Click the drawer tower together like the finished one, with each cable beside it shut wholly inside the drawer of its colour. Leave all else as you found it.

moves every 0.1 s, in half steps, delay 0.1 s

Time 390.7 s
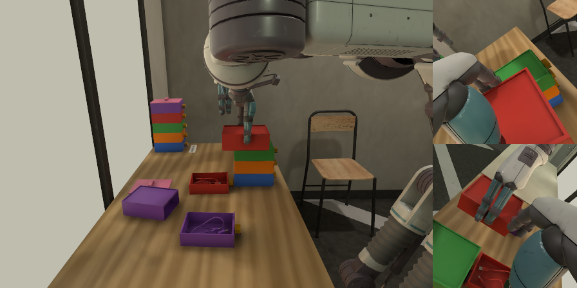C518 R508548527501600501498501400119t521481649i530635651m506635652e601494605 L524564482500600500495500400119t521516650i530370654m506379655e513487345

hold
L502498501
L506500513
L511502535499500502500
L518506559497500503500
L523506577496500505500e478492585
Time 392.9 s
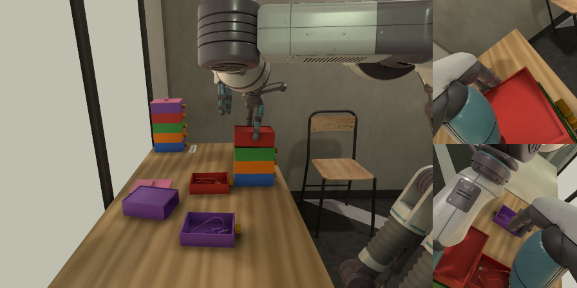C518 R508548527501600501498501400119t521481649i530635651m506635652e601494605 L536574520494600496497496400119t521516650i530372654m506379655e506492389

L508502507503500499500e501500504
L504504501505498497500
L499506497506498496500
L497506497504500495500
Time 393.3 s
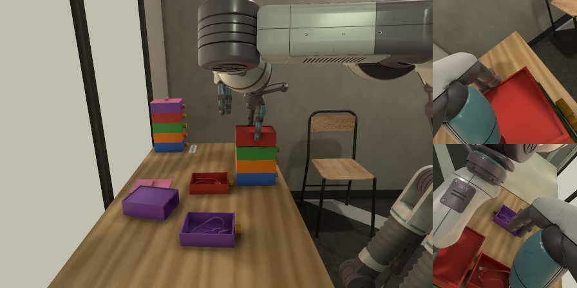C518 R508548527501600500498501400119t521481649i530635651m506635652e601494605 L537574522495600498497497400119t521516650i530372654m506379655e506493390

L495506496504500495500
L495506496503500497500
L495508496
L493508496503500499500
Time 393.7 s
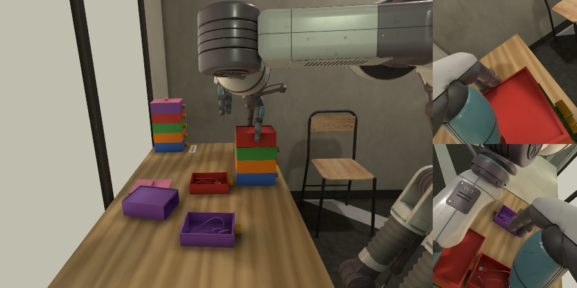C518 R508548527501600501498501400119t521481649i530635651m506635652e601494605 L537575521499600499497499400119t521515650i530372654m506379655e506495388

hold
hold
hold
L494512498
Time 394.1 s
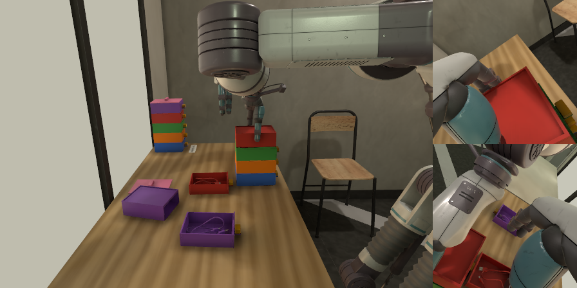C518 R508548527501600501498501400119t521481649i530635651m506635652e601494605 L537575521499600500497500400119t522515650i530372654m506379655e506495387

L494518498
L494522498
L495528496t499491502i499509502m500506500
L495532496
L495532496
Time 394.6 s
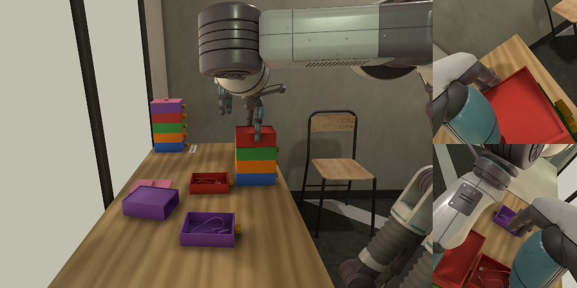C518 R508548527501600501498501400119t521481649i530635651m506635652e601494605 L537575521499600500497500400119t522515650i530371653m506378654e506495388

L495530496
hold
L496528499500500500500
hold
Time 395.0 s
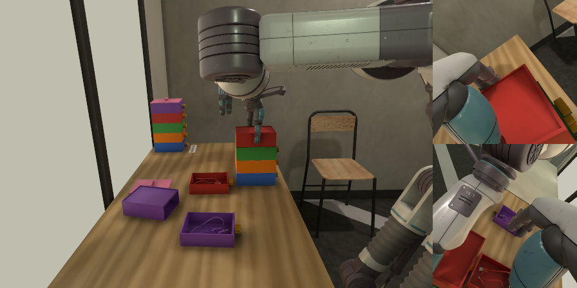C518 R508548526501600501498501400119t521481649i530635651m506635652e601494605 L537576521499600501497501400119t522515650i530369653m506377654e506497387

hold
L494530498
L494534498
L496540499
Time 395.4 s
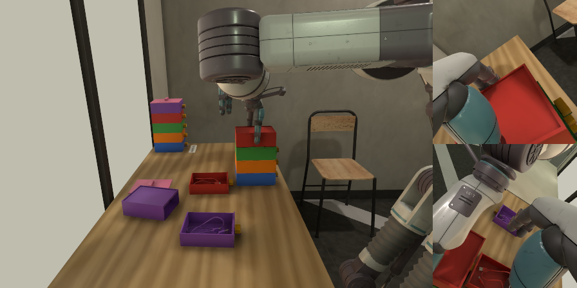C518 R508548526501600501498501400119t521481649i530635651m506635652e601494605 L537577521499600502497502400119t522515650i530368652m506377654e506498386

L496542499
L494540498
L494542498
hold
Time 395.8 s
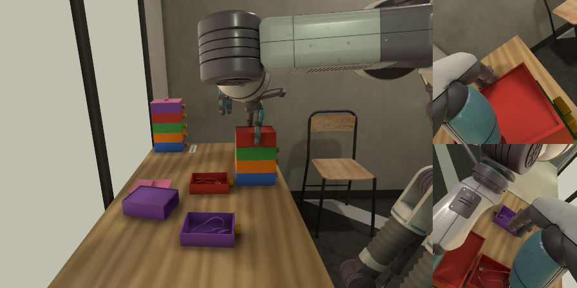C518 R508548526501600501498501400119t521481649i530635651m506635652e601494605 L537577521499600502497502400119t522515650i530366651m506376654e506499386

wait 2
L496542501
L496544501
L496544499
hold
L496546501
hold
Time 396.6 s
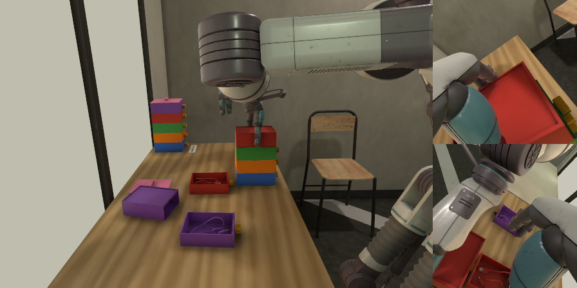C518 R508548526501600501498501400119t521481649i530635651m506635652e601494605 L537578521500600503497503400119t522515650i530365651m506376654e506499386

hold
hold
L495512503498500499500
L496518501496500501500
L495514503
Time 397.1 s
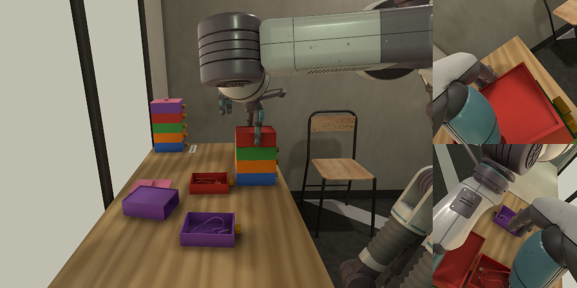C518 R508548526501600501498501400119t521481649i530635651m506635652e601494605 L537578521500600503497503400119t522515650i530365651m506376654e506499386

L498502499
L497492501
L497484501
L497486501
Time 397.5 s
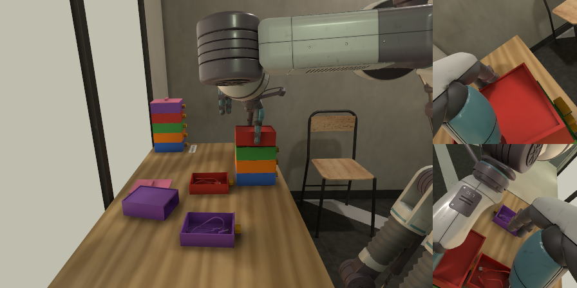C518 R508548527501600501498501400119t521481649i530635651m506635652e601494605 L536576521499600502497502400119t523515650i530366651m506376654e506499386

hold
hold
hold
hold
hold
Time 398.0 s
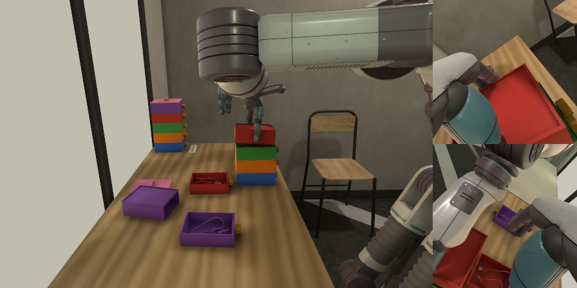C518 R508548527501600501498501400119t521481649i530635651m506635652e601494605 L536575521499600501497501400119t523515650i530366651m506376654e506497386

hold
L501504498
Le500496500
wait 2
L500502500
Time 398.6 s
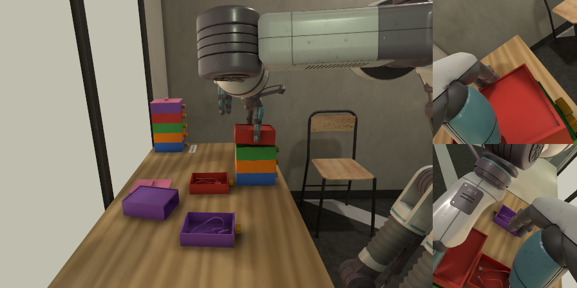C518 R508548527501600501498501400119t521481649i530635651m506635652e601494605 L536575521499600501497501400119t523515650i530366651m506376654e506496386

L500498500
L498484499
L497470497
L494468481
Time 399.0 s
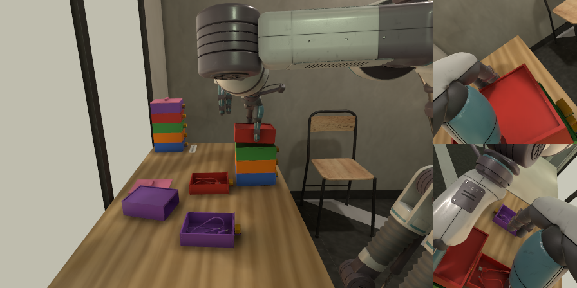C518 R508548527501600500498501400119t521481649i530635651m506635652e601494605 L536573521499600501497501400119t523515650i530366651m506376654e506496386

L488474460
L477480436498500499500e502476435
L470482418e504476417
L467484409t499491502i498514505e509478408
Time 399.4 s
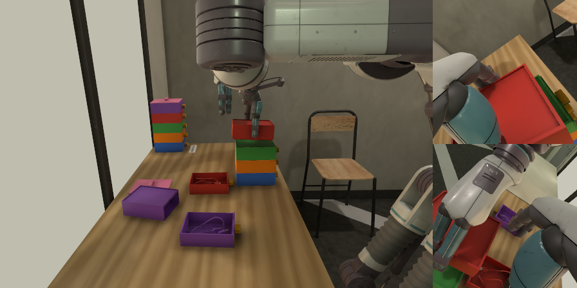C518 R508548527501600500498500400119t521481649i530635651m506635652e601494605 L533568511499600500497500400119t523515650i530366651m506376654e506491378

L466486405496502499500e513484403
L465482408e518482409
L470486414e520486414
L475490429e518490426
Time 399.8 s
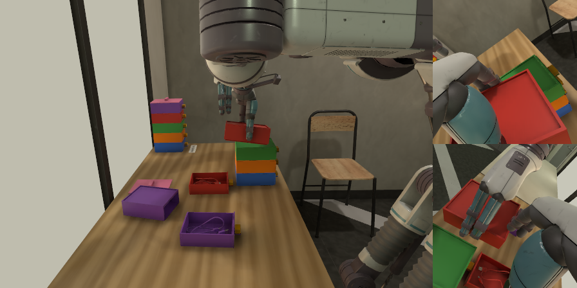C518 R508548527501600500498500400119t521481649i530635651m506635652e601494605 L526564492499600499496499400119t523514650i529366652m506377655e509487357

L480490445e516492446
L489496469496500499500
hold
hold
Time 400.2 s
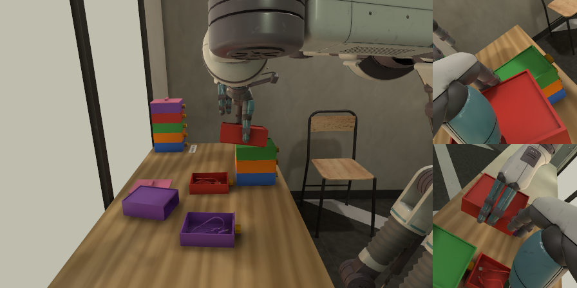C518 R508548526501600501498501400119t521481649i530635651m506635652e601494605 L522563481500600499496499400119t523514650i529366652m506377655e512486345

hold
hold
hold
hold
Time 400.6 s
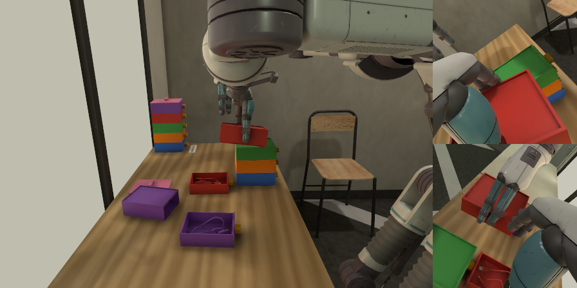C518 R508548527501600500498500400119t521481649i530635651m506635652e601494605 L522563482500600498496498400119t523514650i529366652m506377655e512486346

L500498500
L500498500
hold
hold
L509504524505500497500
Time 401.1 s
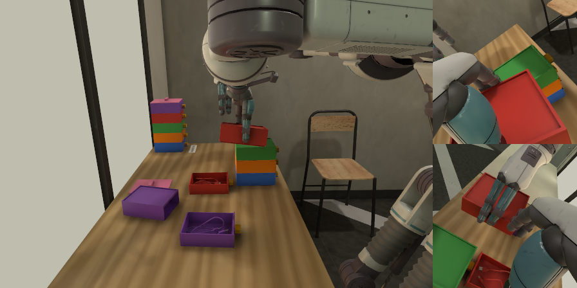C518 R508548527501600501498501400119t521481649i530635651m506635652e601494605 L522563482500600498496498400119t523514650i529366652m506377655e512485346

L519508551509500497500
L527512570511498497500e485526552
L529512579512498496500e485526558
L531514584514498496500e486534563
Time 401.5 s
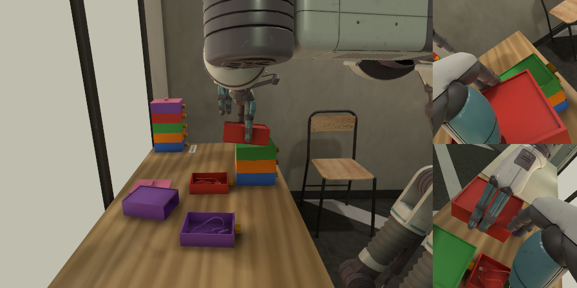C518 R508548527501600501498501400119t521481649i530635651m506635652e601494605 L526564491501600503496503400119t523515650i529366652m506377655e510489352

L533514585514498496500e486544563
L534512583514498496500t498491502i500513504m501507500e490546562
L532512580515498494500e493550559
L527514572514498496500e498548552
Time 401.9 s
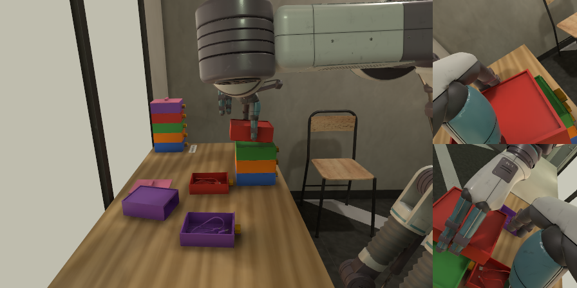C518 R508549527501600501498501400119t521481649i530635651m506635652e601494605 L532567509505599512498512401119t522515650i529366652m506377655e507497365

L521520558511498497500t500490502i500507502e499548540
L513524536e501540523
L506532515504498499500e503534509
L501526503e502524501
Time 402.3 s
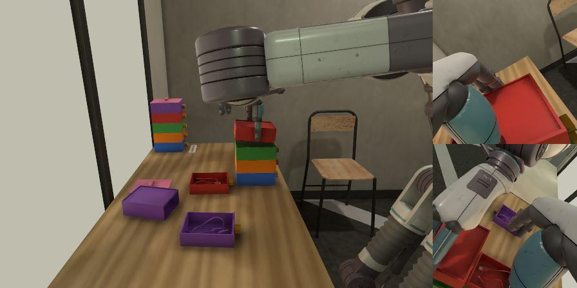C518 R508548527501600501498501400119t521481649i530635651m506635652e601494605 L537571521507598519499519402119t521515650i530371654m507378655e507506375

L501516498502500501500
L501512498
L500510500
L503508497
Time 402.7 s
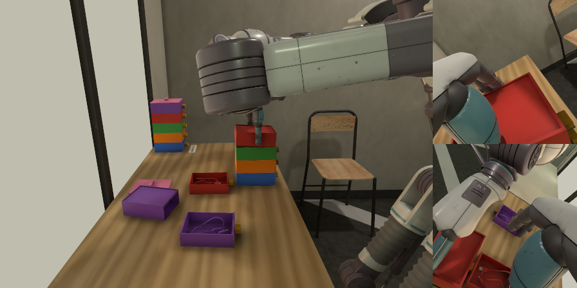C518 R508548527501600501498501400119t521481649i530635651m506635652e601494605 L537575522507598520500520402119t522515650i530370654m507378655e507510375

L509506492
L510506489498500499500
L510506489t500490503i500506502
L504508493496500499500
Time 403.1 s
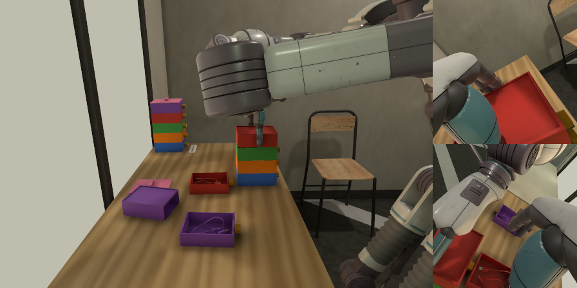C518 R508548527501600500498501400119t521481649i530635651m506635652e601494605 L539575521508598520500521402119t523515650i529370653m507378655e508511374

L501510498494500498500
L499512502493500496500t500488503i500505502
L499512504491500495500
L497512503
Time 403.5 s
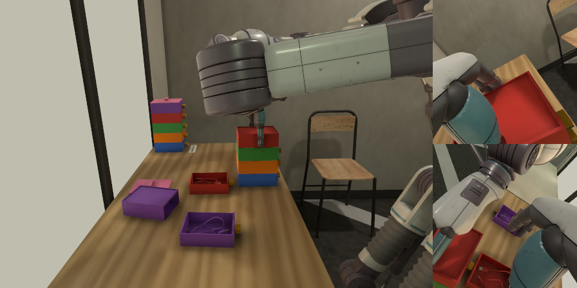C518 R508548527501600501498501400119t521481649i530635651m506635652e601494605 L539576520510598518500519402119t523515651i529370653m507377654e507510374

L497514503494500498500m499510501
L497512503
L494514504
hold
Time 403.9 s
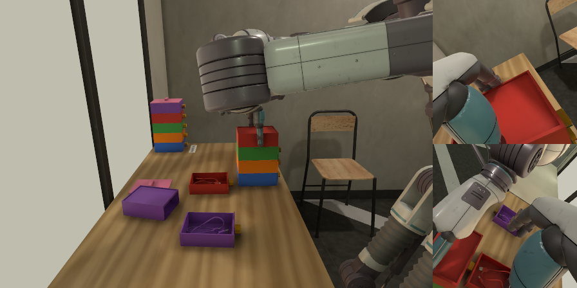C518 R508548527501600501498501400119t521481649i530635651m506635652e601494605 L539576520512598517500517401119t523514651i530368653m506376654e507509375

hold
L497514501496500499500
hold
hold
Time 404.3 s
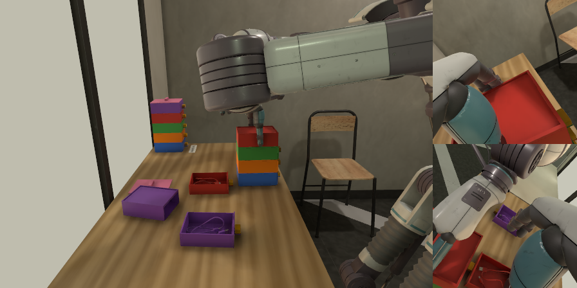C518 R508548527501600501498501400119t521481649i530635651m506635652e601494605 L539576520512598517500517401119t524514651i530368653m506376654e507509376

L498506499498500499500t499493501i500506502m500507501
L500500500500500500500t499498500i500502500m500503500
L500498500t500501500i500499500m500500499
Lm500499500
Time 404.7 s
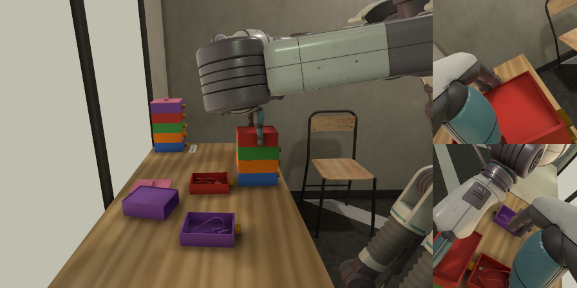C518 R508548527501600501498501400119t521481649i530635651m506635652e601494605 L539576520512598517500517402119t524514651i530369653m506375654e507509375

Lt500501499i500498499
L500496500i500499499m500499500
L500474500t500503498i500497498m500498500
R499500504 L500448500i500498499e497460497
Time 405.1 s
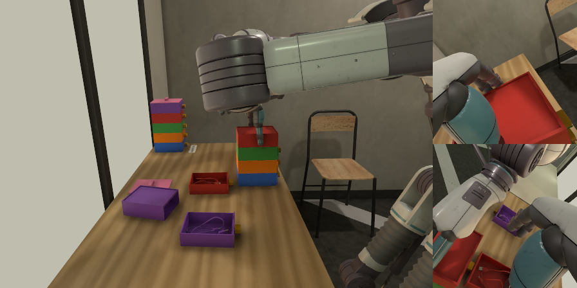C518 R508548527501600501498501400119t521481649i530635651m506635652e601494605 L539575520512598517500517401119t524516650i530367652m506374654e507509375

R498500520500504500500 L496430494t499505497i500497498m500495500e496444492
R496502543500510500500 L489426484t499504498m500493498e498442480
R495504566500516500500 L473442455495500503500t498502499i500499499m500492497
R498500577499520502500 L454456428494502504500t499499501
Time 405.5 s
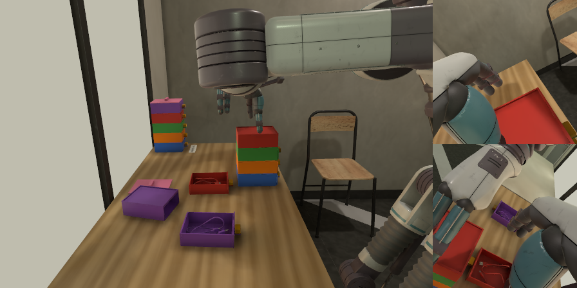C518 R507549533501600500493500400119t521481649i530635651m506635652e603494606 L537561518511598516500516401119t523522647i530364650m506367653e507499373

R522502568499526502500 L440472413492502504500t499498502
R549502550502530501500 L432488412490502505500e514474420
R571502521502528501500 L423514426490500505500e513490441
R577500498501522503500 L418542448490500505500e508512463
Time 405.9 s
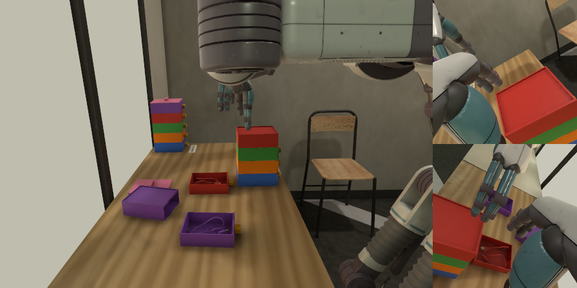C518 R513549545501600500474500403119t521481649i530635651m506635652e618494608 L524556500507599511498511401119t522520648i530364650m506363651e509491358

R564502490500516500500 L418570473492500506500e501532490
R545502492500510500500 L420584493492502506500e497540509
R523502495498506499500 L423592504492502504500e496546526
L428594508494500504500e496548532
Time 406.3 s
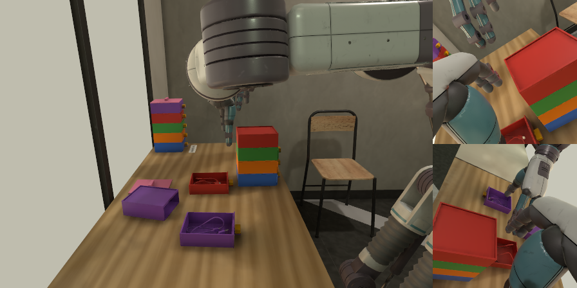C518 R525549544499600501464500407119t521481649i530635651m506635652e634494608 L507570495504600505497505400119t522520649i530364650m506363651e510497354

L432592509494500504500e497548535
L436588508496500507500e497548535
L447572508496500505500e498540531
L460556506497500503500
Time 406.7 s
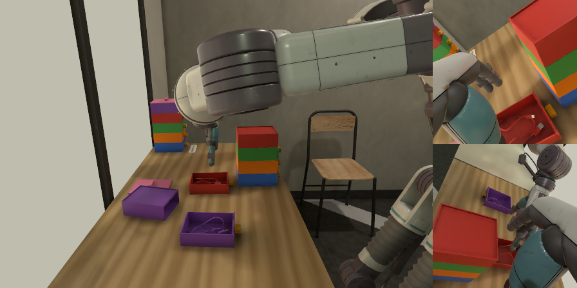C518 R526549544500600500464500407119t521481649i530635651m506635652e636494608 L493589496502600501497502400119t522520649i530364650m506363651e509507361

L477528505499500504500
L493512502
hold
hold
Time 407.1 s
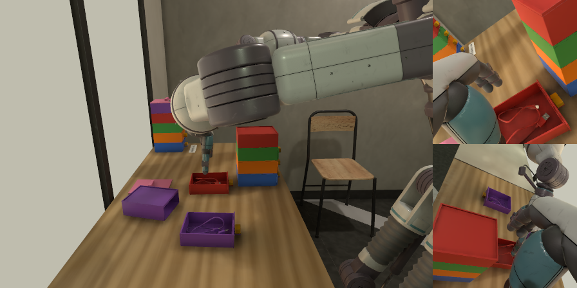C518 R526549544500600500464500407119t521481649i530635651m506635652e636494608 L489594497501600500497500400119t522520649i530364650m506363651e509512364

hold
hold
R497502501
hold
hold
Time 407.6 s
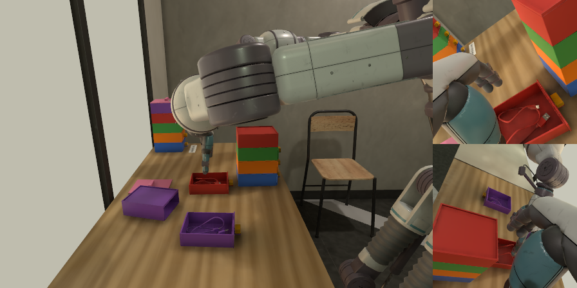C518 R526549544500600500464500407119t521481649i530635651m506635652e636494608 L489594497500600500497501400119t522520649i530364650m506363651e509512364

hold
L513516511
L528534522500498500500
L542550531
L542554533e499518535
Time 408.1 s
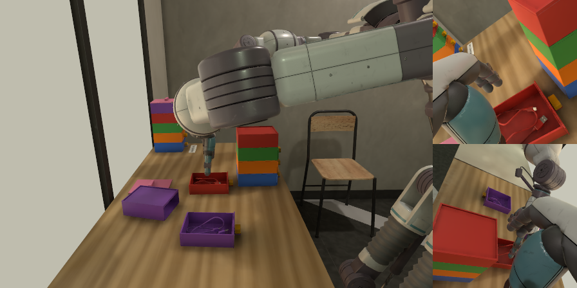C518 R525549544500600500464500407119t521481649i530635651m506635652e636494608 L492598499501600501497501400119t522520649i530364650m506363651e509514366

L535556527499500502500e502520532
L523554518e503526524
L510552508e506530515
L504552501t500498501m500502501e505532510
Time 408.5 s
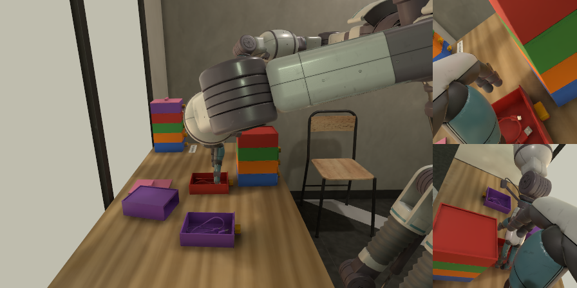C518 R525549544500600500464500407119t521481649i530635651m506635652e636494608 L499609505500600500498500400119t522520649i530364650m506363651e509518372

L498540499t500494503i500504503m500505503e504524506
L501534498m500505503
Lt500495502i500505503m500506502
L500504500t500495502i500507503m500506501
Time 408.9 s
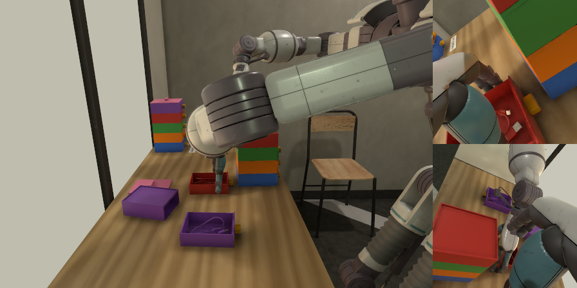C518 R525549544500600500464500407119t521481649i530635651m506635652e636494608 L499618505500600500498500400119t522516651i530366652m506367654e510524374

Li500507502m500505500
L500502500t500501499i500501500m500505500
Lm500505500
Li500498499m500506500
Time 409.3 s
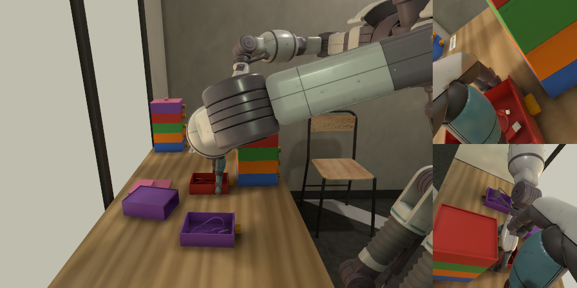C518 R526549544500600500464500407119t521481649i530635651m506635652e636494608 L499619505500600500498500400119t521515652i530371653m506374654e510524374

L500498500t500502499i500498499m500505500
Lm500505500
Lm499505501
Li500499500m499505500
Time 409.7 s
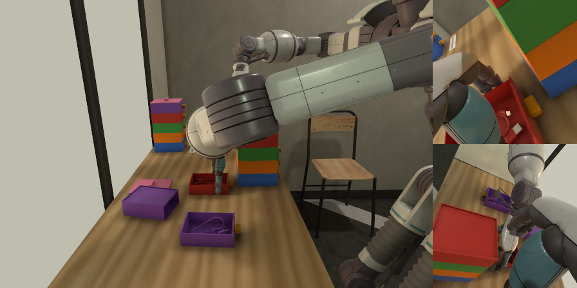C518 R525549544500600500464500407119t521481649i530635651m506635652e636494608 L499619505500600500498500400119t522516650i530369652m506380654e510524374

Lm500505500
Lt500495502i500503501m500501500
Lt500488503i500507502m500502500
L500498500t500482504i500510503m500504500
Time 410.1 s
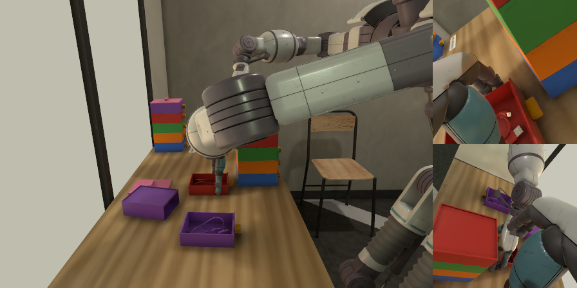C518 R525549544500600500464500407119t521481649i530635651m506635652e636494608 L499619505500600500498500400119t522517650i530368652m506384654e510524374

L500496500t499485503m500506500
Lt499483504i500513503m501518499
Lm501519499
Li500510502
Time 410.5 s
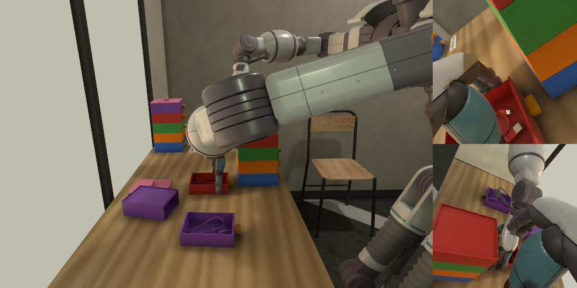C518 R525549544500600500464500407119t521481649i530635651m506635652e636494608 L499618505500600500498500400111t522510652i530376655m505381655e510524374

Lt499480504i499507501m501516499
hold
hold
L500482500
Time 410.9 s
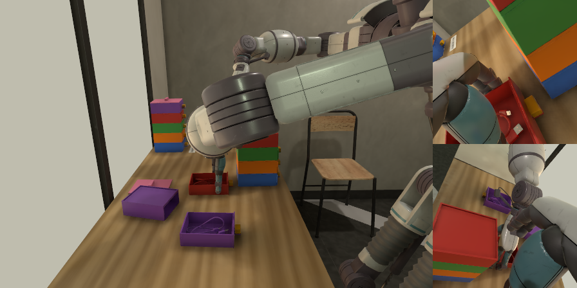C518 R525549544500600500464500407119t521481649i530635651m506635652e636494608 L499618505500600500498500400111t522513652i530379655m506382655e510524374

L500462500
L500438500e492460491
L502424494e492450485
L502416475501500498500e495446465
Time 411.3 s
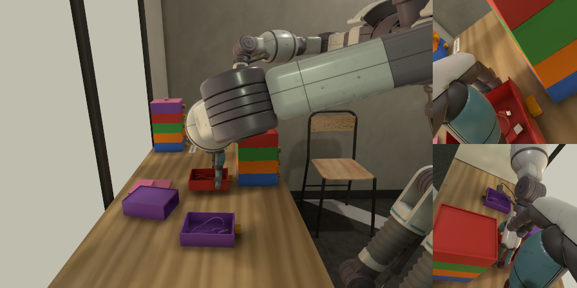C518 R525549544500600500464500407119t521481649i530635651m506635652e636494608 L499611505500600500498500400111t522512652i529380655m506382655e509520373

L508422450
L511434422499502496500
L519444405499502496500e513464405
L540456406497502495500e518466407
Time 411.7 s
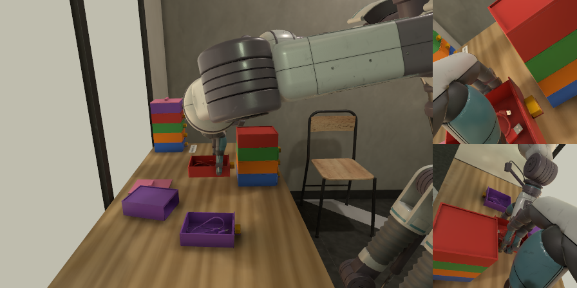C518 R525550544500600500464500407119t521481649i530635651m506635652e636494608 L501595496501600500497500400111t522512652i529379655m506382655e509510361

L566460421498504493500e519470418
L589466447e516474440
L604478467497502495500e511482461
L613482483499502496500e506488481
